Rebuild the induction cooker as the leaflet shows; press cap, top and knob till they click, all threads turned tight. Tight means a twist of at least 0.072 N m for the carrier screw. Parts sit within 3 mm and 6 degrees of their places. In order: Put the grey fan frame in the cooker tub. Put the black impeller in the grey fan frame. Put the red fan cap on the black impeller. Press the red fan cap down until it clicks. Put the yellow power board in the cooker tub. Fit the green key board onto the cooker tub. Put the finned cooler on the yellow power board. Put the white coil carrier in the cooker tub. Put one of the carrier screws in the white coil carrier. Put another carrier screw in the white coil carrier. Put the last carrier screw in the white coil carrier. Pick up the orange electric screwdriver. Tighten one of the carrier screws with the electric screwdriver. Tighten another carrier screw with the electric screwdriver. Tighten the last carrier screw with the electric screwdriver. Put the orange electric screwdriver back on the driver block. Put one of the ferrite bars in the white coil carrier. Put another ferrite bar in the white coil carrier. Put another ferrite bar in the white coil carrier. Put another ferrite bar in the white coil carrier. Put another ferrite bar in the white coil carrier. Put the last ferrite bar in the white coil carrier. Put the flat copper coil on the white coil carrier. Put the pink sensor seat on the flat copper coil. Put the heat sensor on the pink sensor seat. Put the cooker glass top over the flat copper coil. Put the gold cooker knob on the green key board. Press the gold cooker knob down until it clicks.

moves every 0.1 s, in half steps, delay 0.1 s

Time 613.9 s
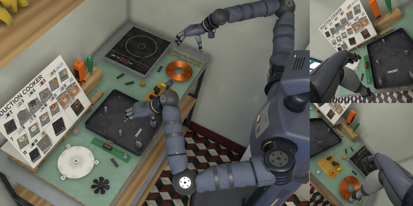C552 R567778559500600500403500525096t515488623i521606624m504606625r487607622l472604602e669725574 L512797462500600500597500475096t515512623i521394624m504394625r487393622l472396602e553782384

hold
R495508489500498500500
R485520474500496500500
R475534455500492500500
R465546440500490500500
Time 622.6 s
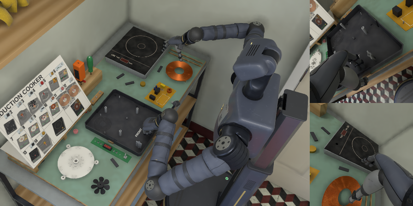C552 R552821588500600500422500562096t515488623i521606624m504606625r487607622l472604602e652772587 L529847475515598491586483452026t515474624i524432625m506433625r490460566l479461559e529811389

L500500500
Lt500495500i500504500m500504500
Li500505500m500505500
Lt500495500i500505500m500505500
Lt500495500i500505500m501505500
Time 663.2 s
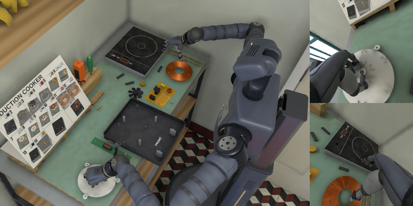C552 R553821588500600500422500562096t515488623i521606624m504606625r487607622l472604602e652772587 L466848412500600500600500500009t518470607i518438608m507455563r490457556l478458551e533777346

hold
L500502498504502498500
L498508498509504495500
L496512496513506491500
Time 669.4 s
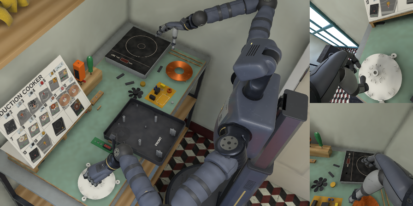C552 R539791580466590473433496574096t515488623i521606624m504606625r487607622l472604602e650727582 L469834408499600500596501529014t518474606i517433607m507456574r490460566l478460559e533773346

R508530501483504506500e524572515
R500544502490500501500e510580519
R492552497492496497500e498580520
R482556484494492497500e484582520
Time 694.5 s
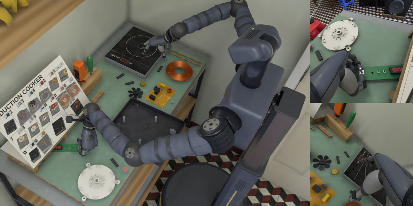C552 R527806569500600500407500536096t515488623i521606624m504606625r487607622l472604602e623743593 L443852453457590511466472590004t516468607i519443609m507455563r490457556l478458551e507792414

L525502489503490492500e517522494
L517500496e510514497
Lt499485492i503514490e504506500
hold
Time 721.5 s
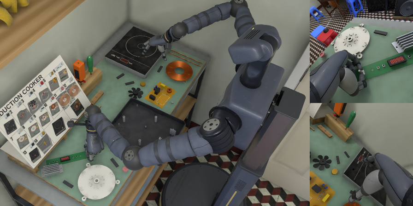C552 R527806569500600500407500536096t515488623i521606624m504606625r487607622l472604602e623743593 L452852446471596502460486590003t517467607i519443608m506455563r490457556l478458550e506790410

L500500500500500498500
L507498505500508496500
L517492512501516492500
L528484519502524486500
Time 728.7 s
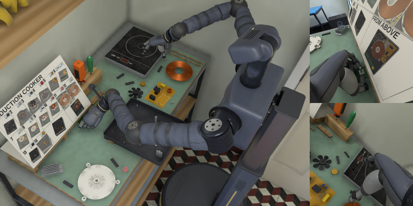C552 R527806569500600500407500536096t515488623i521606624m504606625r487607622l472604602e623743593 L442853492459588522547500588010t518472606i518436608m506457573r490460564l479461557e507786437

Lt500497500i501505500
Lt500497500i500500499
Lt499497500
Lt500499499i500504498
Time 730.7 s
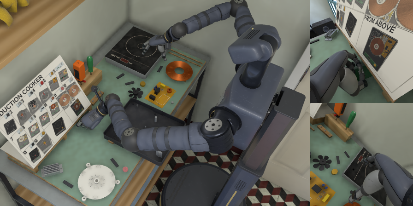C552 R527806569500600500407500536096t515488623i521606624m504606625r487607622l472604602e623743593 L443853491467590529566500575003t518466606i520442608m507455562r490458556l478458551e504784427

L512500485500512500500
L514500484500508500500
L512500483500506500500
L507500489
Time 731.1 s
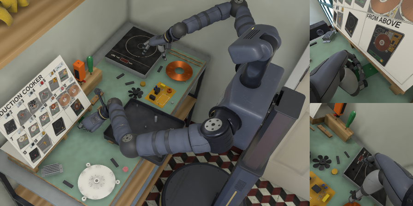C552 R527806569500600500407500536096t515488623i521606624m504606625r487607622l472604602e623743593 L446853488470590532574500568003t519467606i519442608m507455562r489457555l478458551e503783419

hold
hold
hold
L507500495498502498500
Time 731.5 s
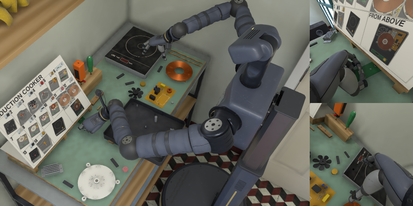C552 R527806569500600500407500536096t515488623i521606624m504606625r487607622l472604602e623743593 L446853487471590532574500567003t519467606i519442608m507455562r489457555l478458551e502783417

L512500487498504498500e496494483
L512500487500500500500e495492487
L509498495500492500500
L506498503500480500500
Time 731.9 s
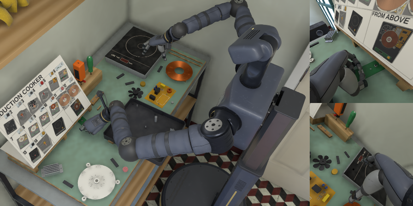C552 R527806569500600500407500536096t515488623i521606624m504606625r487607622l472604602e623743593 L448853485471590532574500567003t519467606i519442608m507455562r489457555l478458551e502782415

L505500509500470500500
L505500509502466502500
L503498510502470502500
L488498513500480502500
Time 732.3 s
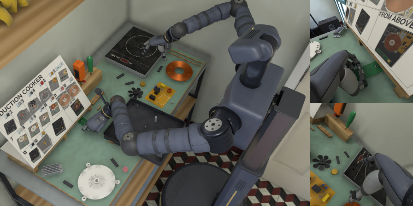C552 R527806569500600500407500536096t515488623i521606624m504606625r487607622l472604602e623743593 L449853487464590526559500581003t519467606i519442608m507455562r489457555l478458551e503784422

L474500515
L468500518502500502500
L470500519502504502500
L482498514500512500500
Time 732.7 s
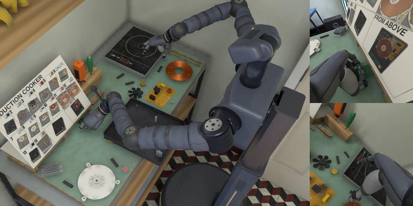C552 R527806569500600500407500536096t515488623i521606624m504606625r487607622l472604602e623743593 L444853489462590524554500584003t519467606i519442608m507455562r489457555l478458551e505785430

L497498508500522500500
L505500505500530500500e486490464
L508502501500534498500
L505500495500530498500
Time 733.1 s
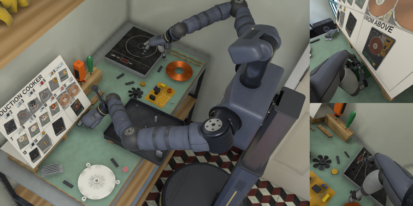C552 R527806569500600500407500536096t515488623i521606624m504606625r487607622l472604602e623743593 L443853492467590530568500574003t519467606i519442608m507455562r489457555l478458551e504784427

L500500484498524498500
L497500475498520500500t498494496i501508496
L495500473500518500500t498492495i502510495
L495500471500518500500t498490494i502511494
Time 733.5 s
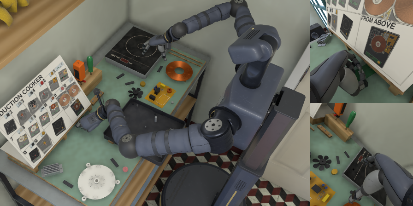C552 R527806569500600500407500536096t515488623i521606624m504606625r487607622l472604602e623743593 L443853489473590534579501561003t519467607i518442608m507455562r489457555l478458551e502782418

L495500471500520500500t499489493i503512493
L495500471500524498500t499487492i503514492
L494500469500526498500i501515491
L490500469500526500500e495478455
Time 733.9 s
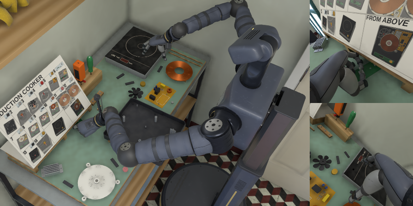C552 R527806569500600500407500536096t515488623i521606624m504606625r487607622l472604602e623743593 L442853483479590538588500548003t518467607i521442608m507455562r489457555l478458551e501780408

L492502467498524500500e497480457
L494504467498524500500
L494504467500524500500
L494504465500524500500
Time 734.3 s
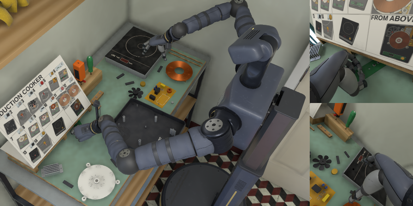C552 R527806569500600500407500536096t515488623i521606624m504606625r487607622l472604602e623743593 L441853476486591540595500532003t518467607i518442608m507455562r489457555l478458551e501777399

L496504465498522500500
L500504468498520500500
L505504470498516498500
L511502475498512498500
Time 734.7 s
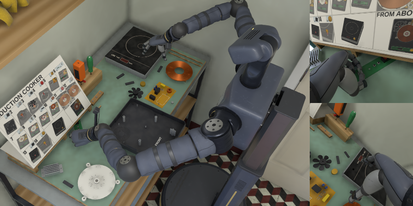C552 R527806569500600500407500536096t515488623i521606624m504606625r487607622l472604602e623743593 L441853470493591541599500516003t517467607i518442608m507455562r489457555l478458551e502774391

L516502480500508500500
L520502480500504500500
L522502482500504500500t502488493i503513492
L520502480498506500500t502487492i503515491
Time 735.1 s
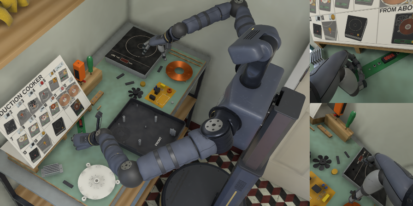C552 R527806569500600500407500536096t515488623i521606624m504606625r487607622l472604602e623743593 L445853465495591541599500511003t517467606i518442608m507455562r489457555l478458551e503773385

L518502480498506500500e504488480
L515502478500506500500
L514502480500508500500
L515502478498508500500t501491494i501511493
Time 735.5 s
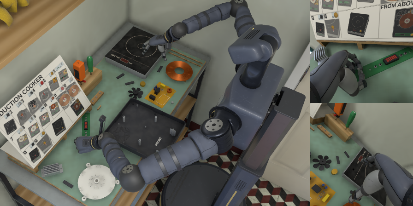C552 R527806569500600500407500536096t515488623i521606624m504606625r487607622l472604602e623743593 L448853461497591540600500506003t517466606i520442608m507455562r489457555l478458551e505771380

L514502480498508498500t501490494i501512493
L508502487t502488493i502513492
Lt502487492i503515491
L500502500500500500500
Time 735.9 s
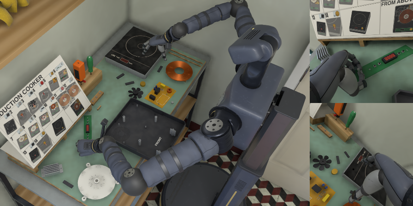C552 R527806569500600500407500536096t515488623i521606624m504606625r487607622l472604602e623743593 L451853458499592540600500502003t517467606i518442608m507455562r489457555l478458551e506769376

hold
hold
R486502484505500505500
R472506466513500510500
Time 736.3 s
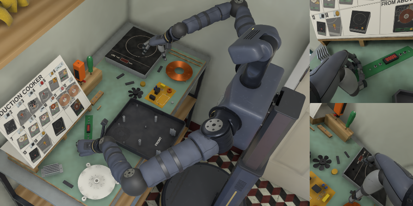C552 R527806569500600500407500536096t515488623i521606624m504606625r487607622l472604602e623743593 L451853458499592540600500502003t517467606i520442608m507455562r489457555l478458551e506769376

R454512446522498515500 Lt502488493i502513492
R441514433528498517500 Lt502491494i501511493
R434516426530498520500e395520472 Lt503489493i503512493
R434516426530498522500e392522463 Lt503487492i503514492
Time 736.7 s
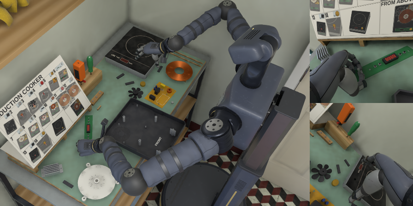C552 R516809558489598517407483534096t515488623i521606624m504606625r487607622l472604602e610746591 L451853458499592540600500502003t517467606i518442608m507455562r489457555l478458551e506769376

R436516428530498522500e395528451 Lt501488493i501513493e502504498
R436516428530498522500e398532444 Lt501491495i499511494
R434516428530498522500e399536432 Lt502489494i500512493
R436518428530498522500e406538425 L500502500t502494496i498508495
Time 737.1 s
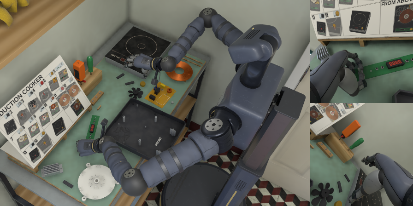C552 R502812543473589537411462526096t515488623i521606624m504606625r487607622l472604602e587751581 L451853458499592540600500502003t516466606i520442609m507455562r489457555l478458551e506770376

R436518428530498522500e413536417 Lt502492495i499509494
R436518428532500522500e420538410 Lt501494496i496508495
R436518428532500522500e429540403 Lt503493495i501510494
R434518428530498522500e439538400 Lt503491494i503512493
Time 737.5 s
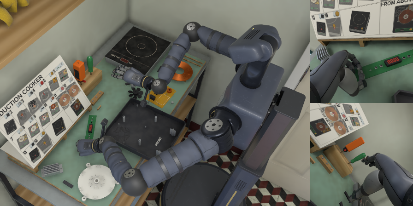C552 R487815528460573555419444516096t515488623i521606624m504606625r487607622l472604602e568759563 L451853458499592540600500502003t517466606i518442609m507455562r489457555l478458551e506770376

R435524432528498519500e455554402 Lt503490494i503513492
R441532437526498519500e476578409 Li500512493
R457542455520498514500e496584427 Lt500492496i497510494
R475550473513498510500e512580449 Lt501491495i497511493
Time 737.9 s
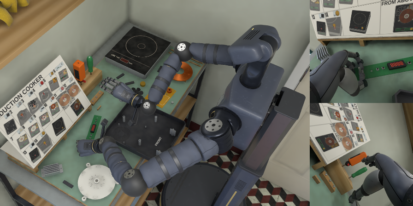C552 R474820514450554568428431502096t515488623i521606624m504606625r487607622l472604602e559771542 L451853458499592540600500502002t518466606i521442608m507455562r489457555l478458551e506770376

R489550489e520568470 Lt502489494i501513493
R496544498502500500500e520552482 Lt501488493i500514491
R500526504502500500500 Lt502487492i502515491
R500510502 Li502514491
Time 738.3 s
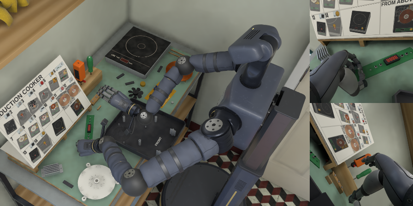C552 R472829512449550570429429499096t515488623i521606624m504606625r487607622l472604602e562785533 L451853458499592540600500502003t519466606i520442608m507455562r489457555l478458551e506770376

hold
hold
R504480504e506500517 Lt500493497i500507496
R509460513e512498536 Lt499500500i499500500
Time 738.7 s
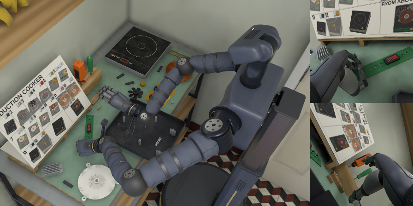C552 R472829512449550570430429499096t515488623i521606624m504606625r487607622l472604602e562787533 L451853458499592540600500502003t519466606i520442608m507455562r489457555l478458551e506770376

R524458535 Lt499502500i499498500
R538470555 Lt500503500i500497500
R548482568 Lt500505501i499496500
R550488572e539484577 Lt500504500i499495500m500501503r500501502l500501501
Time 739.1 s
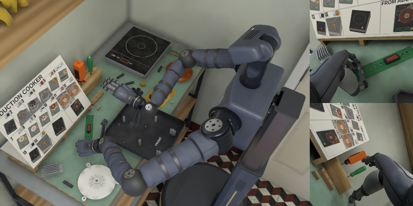C552 R478821520449550570430429499096t515488623i521606624m504606625r487607622l472604602e566785544 L451853458500592540600500502006t518469606i519440608m507455562r489457555l478458551e506770376

R552492573e542480573 Lt499501500m500501506r500502506l501502505
R552492571e544482570 L500498500502500500500m500500507r500501504l500501504
R552494571e547482566 L500500498508498501500m500500506r501502504l501502504
R548494568 L500502496516494502500m500500505r500501505l501501504
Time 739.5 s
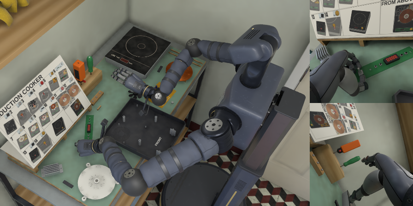C552 R489819536448550570430429498096t515488623i521606624m504606625r487607622l472604602e575782560 L451853458499591541600500502010t518471607i518435608m507456569r490459560l478460555e506770376

R540494557 L503502494524490501500m500501504l501501504
R529494542 L503502494530488501500r500499503
R516498522 L503502494526490503500r500500502
R505500507 L500502496520494502500r500500501l500500501
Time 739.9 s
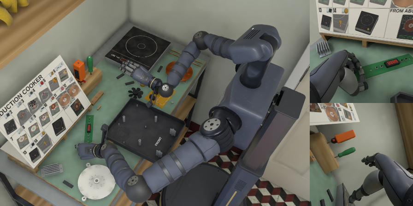C552 R496818547449550570430429499096t515488623i521606624m504606625r487607622l472604602e584779571 L451853457495583556600500509010t517471607i518435608m507457574r490460565l479461559e510774372

L500502498
hold
hold
Lt500496500i500505500
Lt500495500
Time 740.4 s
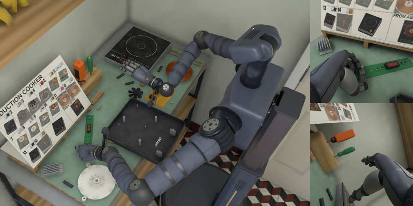C552 R497818547449550570430429499096t515488623i521606624m504606625r487607622l472604602e585779572 L451853457493579561599500511010t517471607i518435608m507457574r490460566l479461559e513776370

Li501506500
Li501506500
Lt500501500i500501499
Lt501497497i501505496m500500499r500500499l500499499
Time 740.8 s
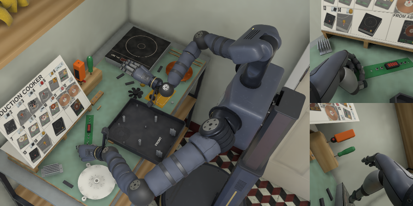C552 R497818547449550570430429499096t515488623i521606624m504606625r487607622l472604602e585779572 L451853457493579561599500511003t517467607i518441609m507457574r490460566l479461559e513776370

Lt501490494i502510493m500500497r500500497l501500498
Lt502486492i503513492l501500497
Lm500500497r500500497l501500497
Lt501485492i503515492m500500497r500500497
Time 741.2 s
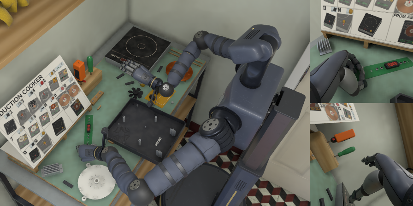C552 R496818547449550570430429499096t515488623i521606624m504606625r487607622l472604602e585779572 L451853457493579561599501511002t518467606i518442607m507457571r490460563l479461557e513776370

Lm500500497r500500497l500500498
Lm500500497r500500497l500500498
hold
L502504502500498498500m500500497r500499497l500499498
L501502506500492498500e495500507
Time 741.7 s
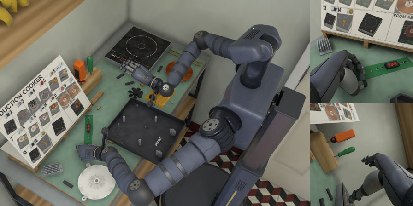C552 R497818547449550570430429499096t515488623i521606624m504606625r487607622l472604602e585779572 L451853457493579561599500511002t518467607i519442608m507457567r490460560l479461554e513776369

L503502510500482500500e494508513
L502502518498472500500m500499498r500499499l500499499
L501502524498466500500
L501502526498462500500
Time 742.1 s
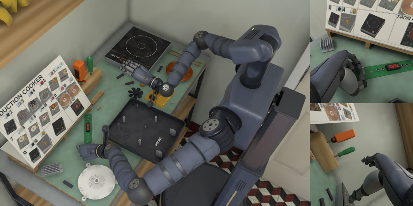C552 R497818547449550570430429499096t515488623i521606624m504606625r487607622l472604602e585779572 L451853459486579560597500523002t517467607i519442608m507456564r490459557l479459552e512778372

L501500526498462500500t502485491m500499499r499499499l500499499
L500500532498462500500
L498500538498462500500
L497500546498466500500t502486492i503514492r500499499e487528575
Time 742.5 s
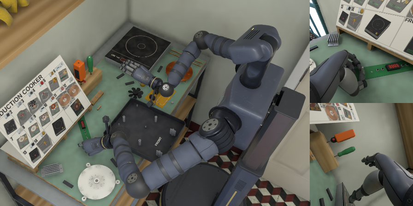C552 R496818547449550570430429499096t515488623i521606624m504606625r487607622l472604602e585779572 L450853464471579553587500548003t518467607i519442608m507455563r490458556l478458551e510785381

R500500500 L498500554498468500500t502485491i503515491e488524583
L497502558500468500500e492526588
L495500556500470500500e498524588
L492500549500476500500e501518579
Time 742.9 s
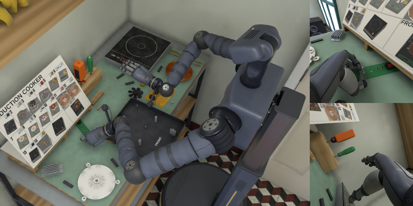C552 R496818547449550570430429499096t515488623i521606624m504606625r487607622l472604602e585779572 L449853473460580545575500566003t518467607i518442608m507455562r490457556l478458551e508790398

L489500543500480500500t502486492i503513492e502510569
L485500539500484500500t501491495i502509495
L483502538500486500500t501493496i502507496
L483502538500488500500
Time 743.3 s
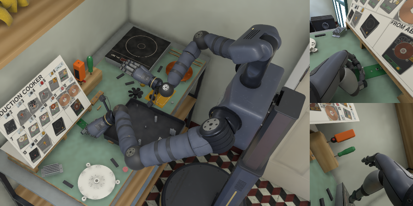C552 R496818547449550570430429499096t515488623i521606624m504606625r487607622l472604602e585779572 L447853483453580538562500578003t518467607i518442608m507455562r490457556l478458551e508793413

L486500537500490500500
L486500531500494502500
L489500523500502502500
L493500511498516502500
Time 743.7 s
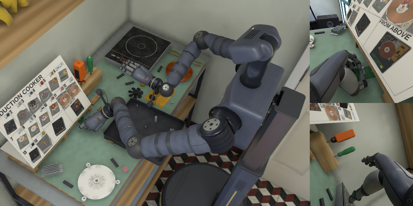C552 R496818547449550570430429499096t515488623i521606624m504606625r487607622l472604602e585779572 L443853491450580534556500583003t518467607i520442608m507455562r490457556l478458551e509794425

L496500502498528504500
L498500496498534504500
L502500498498536504500t499492495e485488452
L502500500498530504500t499492495
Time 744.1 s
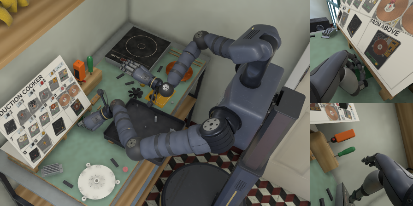C552 R496818547449550570430429499096t515488623i521606624m504606625r487607622l472604602e585779572 L442853493454579540569503573003t519467607i519443608m507455562r490457556l478458551e508793420

L500500500498522502500t499490494i501509495
Lt499489493i501511494
Lt499487492i502512493
L502500502500502500500t500485491i503514492
